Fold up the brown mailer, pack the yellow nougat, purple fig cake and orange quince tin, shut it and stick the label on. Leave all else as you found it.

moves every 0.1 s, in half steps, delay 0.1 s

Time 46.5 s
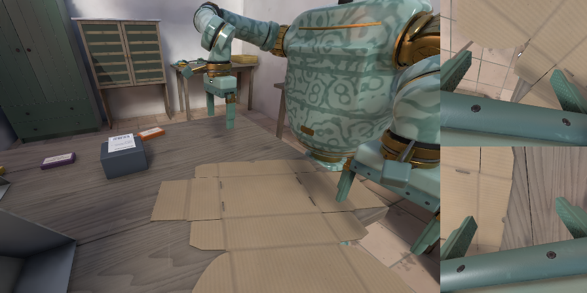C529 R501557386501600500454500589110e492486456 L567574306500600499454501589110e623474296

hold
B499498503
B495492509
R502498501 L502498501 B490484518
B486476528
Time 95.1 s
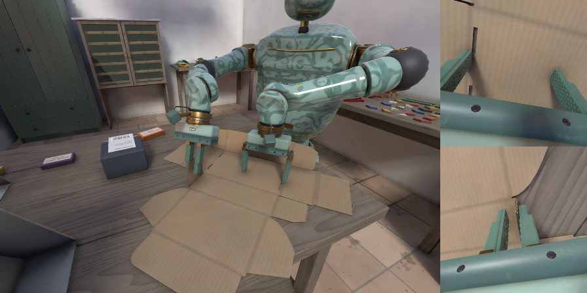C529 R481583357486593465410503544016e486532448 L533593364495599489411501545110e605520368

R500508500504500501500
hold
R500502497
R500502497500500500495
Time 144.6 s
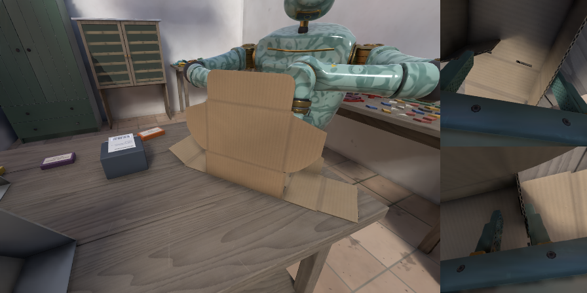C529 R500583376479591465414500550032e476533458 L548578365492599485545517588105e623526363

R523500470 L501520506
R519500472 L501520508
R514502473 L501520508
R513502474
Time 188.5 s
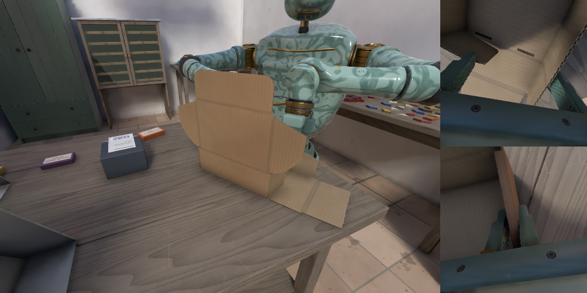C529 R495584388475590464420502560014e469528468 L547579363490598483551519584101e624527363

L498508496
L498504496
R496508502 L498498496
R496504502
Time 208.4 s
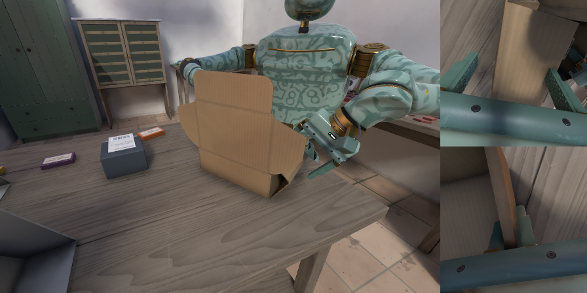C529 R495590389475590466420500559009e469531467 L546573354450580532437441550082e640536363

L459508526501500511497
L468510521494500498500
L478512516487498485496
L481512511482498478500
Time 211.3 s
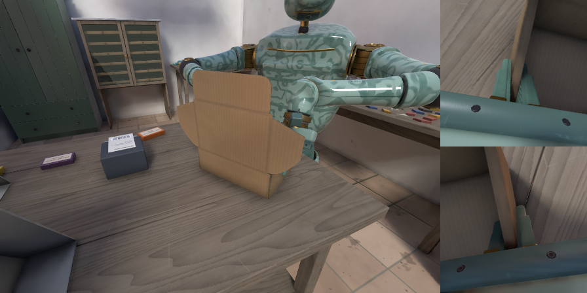C529 R495590389475591466420500560009e469531468 L541585355474590465420500560009e627529363

L498524496
L498532496500500500508
L498540496
L498536496502498501508
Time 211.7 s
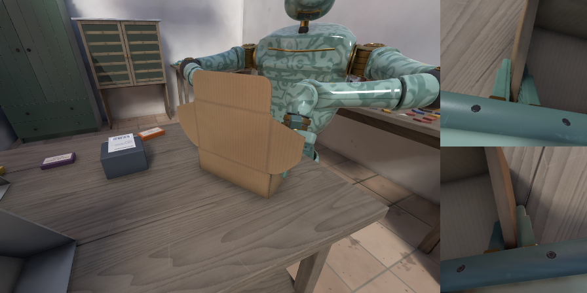C529 R495590389475591466420500560009e469531468 L541587355474590464420501560010e626531363

L500532497
L498526499
L498526499
L500526497
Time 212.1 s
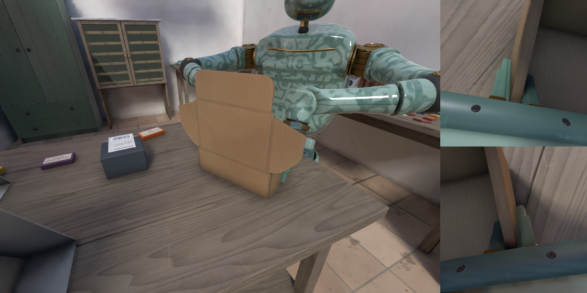C529 R495590389475591466420500560009e469531468 L541590355474590464420500560010e626533363

L500526497
hold
hold
R501510498499498502500e500498500 L498512499500500500490
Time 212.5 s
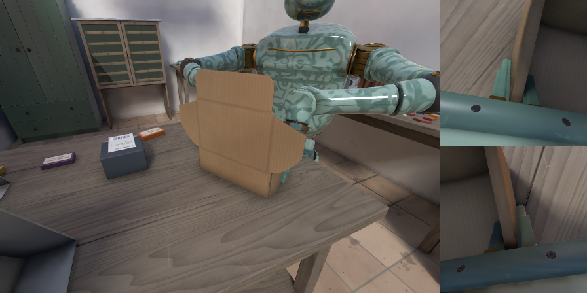C529 R495590389475591466420500560009e469531467 L541591355474590465420500560010e626533363

R504496501500500500500 L500498500
R514480508 L509482507
R525464517 L523468516
R537466524 L534468524499500502500
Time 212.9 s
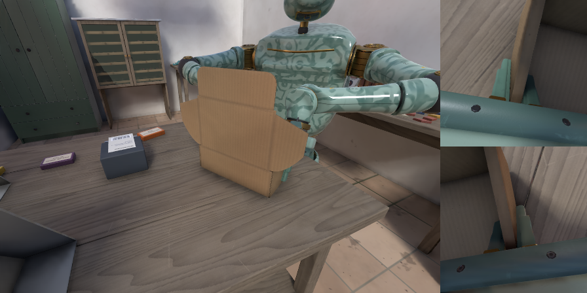C529 R497586391474590466420500560009e469528467 L544588357474590465420500560009e629531362

R540480526 L536480526
R526492518 L525492517
L509498507
hold
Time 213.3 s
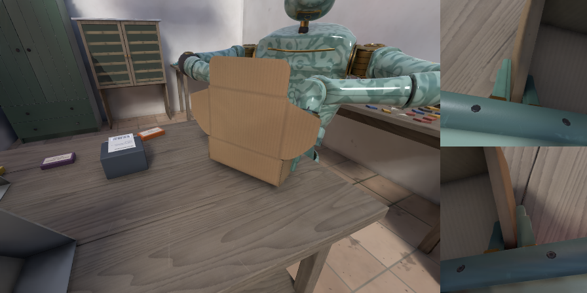C529 R502584395474590466420500560009e469525467 L549585360474590465420500560009e633529362

hold
hold
B497497503
B493492510
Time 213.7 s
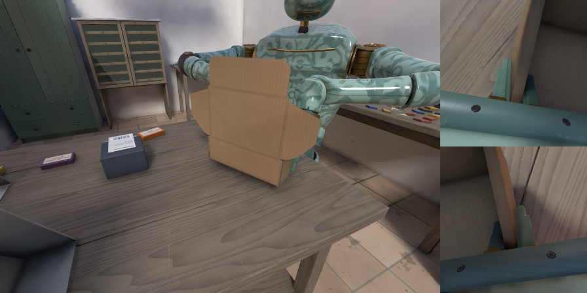C529 R502584394474591466420500560009e469525467 L549585360474590466420500560009e633529363

B488486517
R503498502 B483481524
B479475531
B475470537
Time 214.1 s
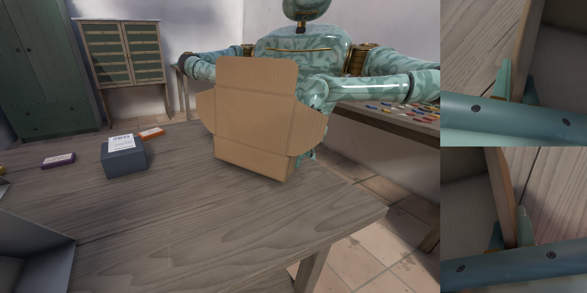C529 R507584398477591464416500554009e469525468 L556585367477590464416500554009e640529375

B471466542
B468462546
B466458550
B463455554
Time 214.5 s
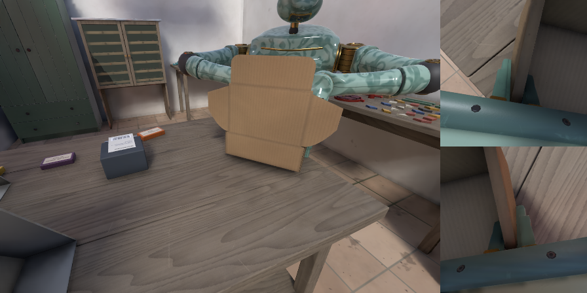C529 R516584406482591462409500542009e468525470 L568585382482590461409500542009e650529401

B462454556
B461452558
B461452558
B461452557
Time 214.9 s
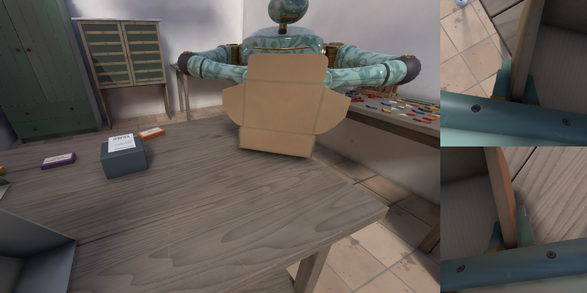C529 R524584416488590459404500529009e467525472 L579585400488590459404500528009e657529427

B462453556
B465456553
B466459550
B469463545
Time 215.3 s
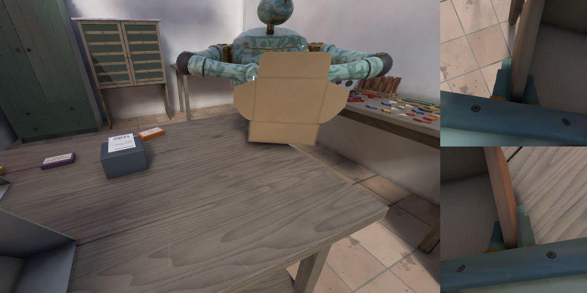C529 R531584429495590458401500511009e465525474 L589585424496590457401500511009e660529468

B472466541
B476471535
B479476529
B484481523
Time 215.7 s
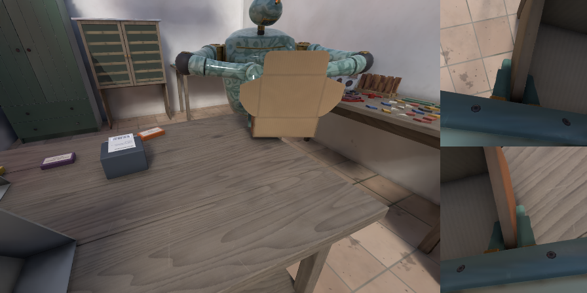C529 R534584437499590457400500501009e464526475 L592585437500590457400500501009e659529486

B489487516
B494493509
B498497503
B500494503
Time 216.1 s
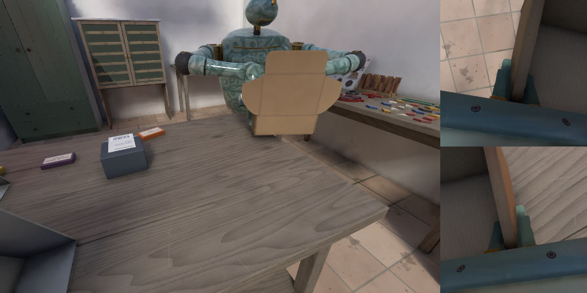C529 R535584440501590457400500497009e464526476 L593585443502590457400500497009e657529497

B501487506
B502479510
B503472513
B503466516
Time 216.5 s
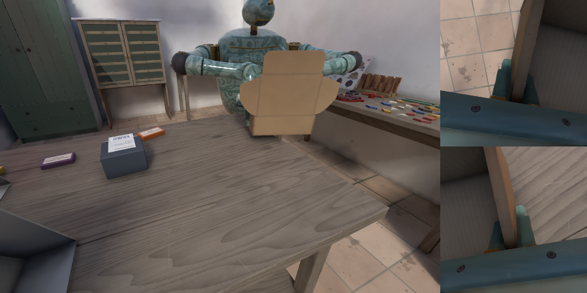C529 R531584439502590457400500494009e458526472 L588585443503590457400500494009e651529499

B504459520
B504453523
B505447526
B506442528
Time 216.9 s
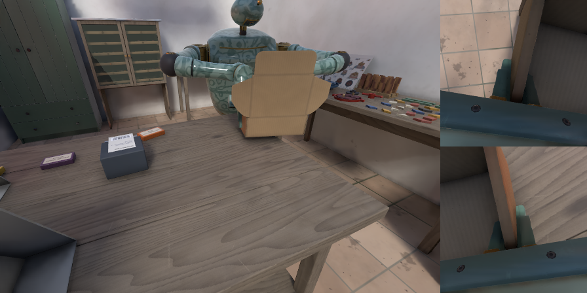C529 R521584434505590458401500487009e447526463 L578585442506590457401500487009e637529502

B506438530
B506435531
B507432532
B507429534
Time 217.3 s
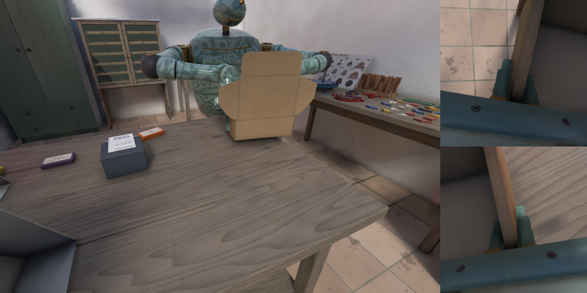C529 R508584427509590458402500478009e431526449 L564585440510590458402500478009e617529506

B507427535
B507427535
B507427536
B507428535
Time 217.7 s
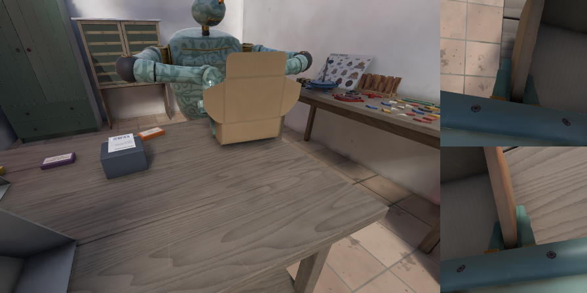C529 R496584419513590459405500469009e419526436 L551585438513590459405500469009e600529507

B507430534
B507431533
B507435531
B506438530
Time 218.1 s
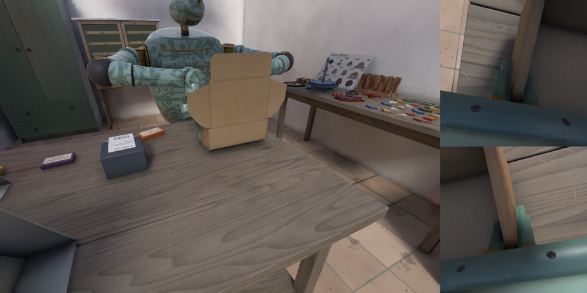C529 R483584409517590461408500460009e405526418 L536585433517590461408500460009e578529507

B505443527
B505448525
B505453523
B504459520
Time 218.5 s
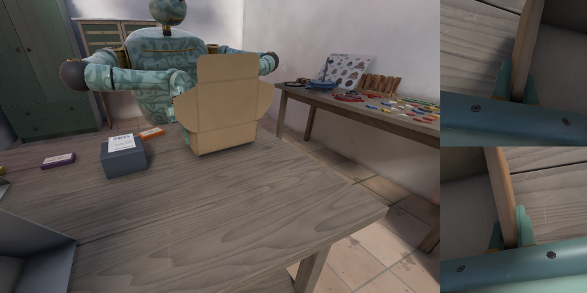C529 R473584399520590463412500452009e394526399 L524585427521590462412500452009e557529505

B503466516
B502473513
B501480510
B501487506
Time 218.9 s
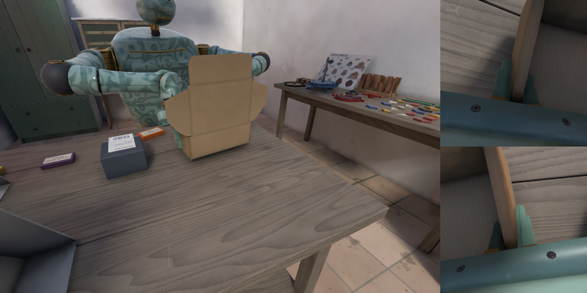C529 R469584394522591464414500448009e389526391 L518585424522590463414500448009e548529503

B500494502
hold
hold
hold
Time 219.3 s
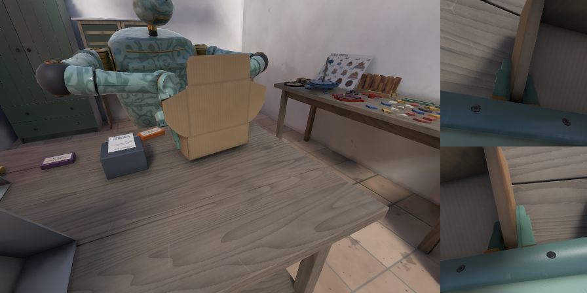C529 R468584393522590464414500448009e389526390 L517585424523590463415500448009e547529503

hold
R499514502500500500500 L499512502500500500500
R499526502 L499524502
R500528500 L499526502
R500520500 L500518500
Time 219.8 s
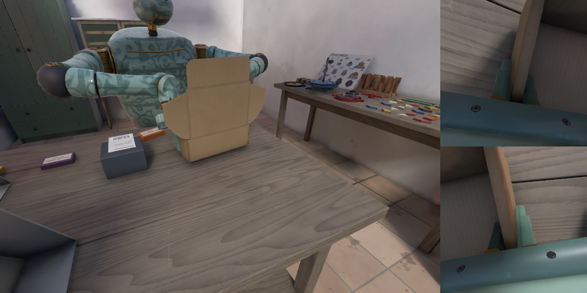C529 R468588393522591464414500448009e389528390 L517589424522590463414500448009e547531503

R499514502 L499512502
R499508502 L499506502
L499502502
hold
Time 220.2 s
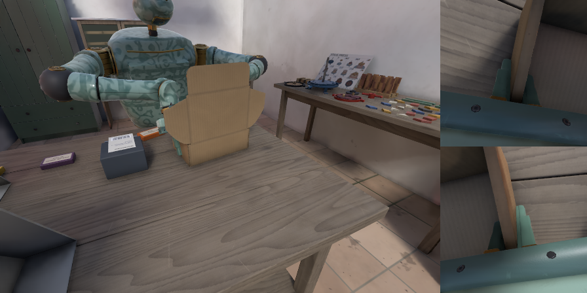C529 R468590394522591464414500448009e389530390 L517591424522590464414500448009e546532503

hold
R498498499497500500519 L500498500498500499519
R498496499 L500494500
R498490499 L500490500
R499482502 L500480503
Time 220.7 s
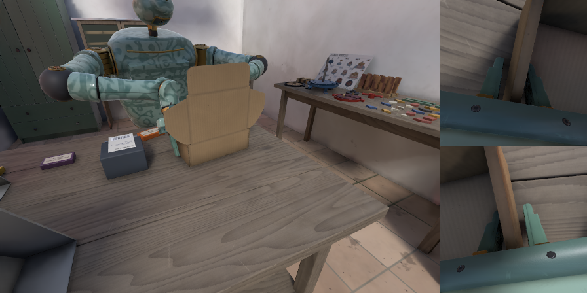C529 R468590393522591464414500448028e389529390 L517590424522590464414500448028e546532503

R494452511 L493452512
R488424521 L488424521
R485408526 L485410526
R477414523500498500500 L488414531502500501500
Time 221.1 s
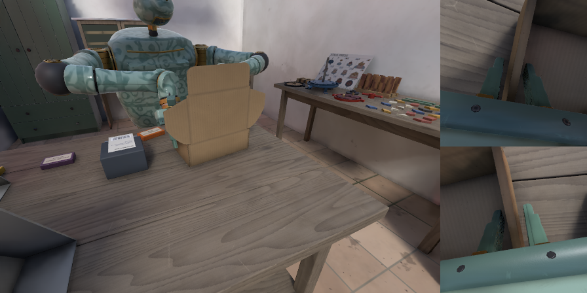C529 R467578396522590463415500448028e388520389 L516579427523590463414500448028e548524505

R443446501502488504500 L512440553512500507500
R405480482505476509500 L538468575523500513500
R385496471506470512500 L549480587528500517500
R383498472504470511504 L552482589529500518500
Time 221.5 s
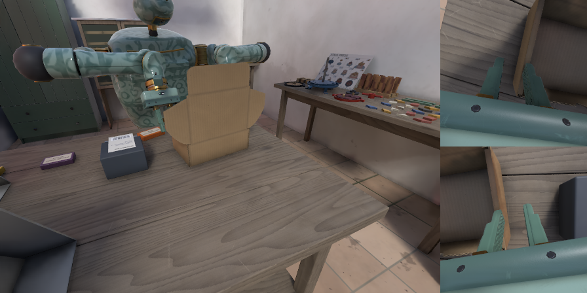C529 R452569396523592468421498438028e368517389 L520568439517595472414500448028e551517517

R383498472503470512500 L551482591531500519500
R381500470505468514513 L547484585529500515500
R382500469506468512500 L529488553518500509500
R381498470506470512509 L511494521
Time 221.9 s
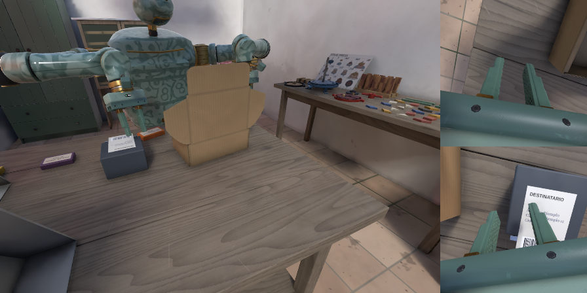C529 R428568389522594475438494422041e340520396 L530564457505599491414500449028e553515530

R381498470503470512500
R381498470503470512509
R381500470506470512500
R381500470506468512510 L500500500
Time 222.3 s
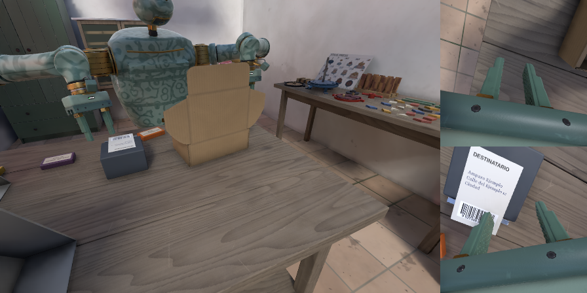C529 R406568384520596481455492411059e324521407 L531564458504600492414500449028e553515530

R379498469503468512500
R381496470503470512509
R381498470506470512500
R381500470506470512509
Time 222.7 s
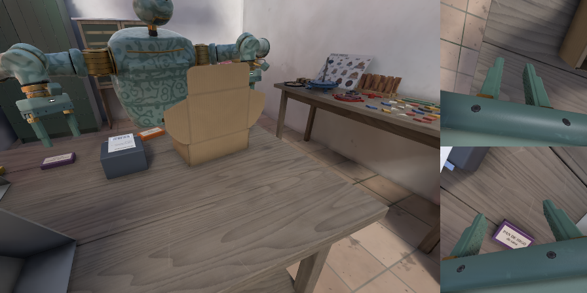C529 R378568377516598489480492402078e309521424 L531564458505600493414500448028e553515530

R381498470504470511500e475506539
R379496469503470512500
R381498470503468512500
R381498470504468511500
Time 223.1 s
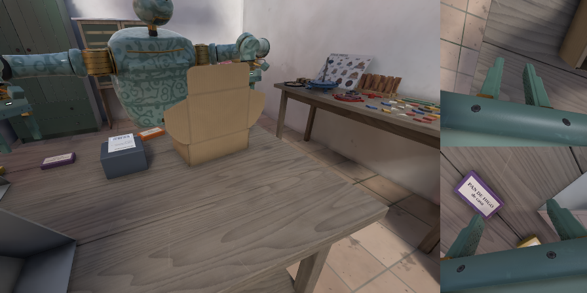C529 R353567370510599495504494400087e305522431 L531564458505600493414500448028e553515530

R381498470504470511500
R379498469503470512500e498508503
R379498469503474512500
R379496469503478510500
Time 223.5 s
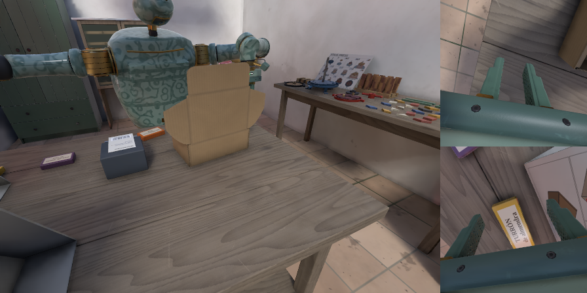C529 R329567363503600499526498404087e305523432 L531564458505600493414500448028e553514530

R382496469
R391496471499496504500
R430498483
hold
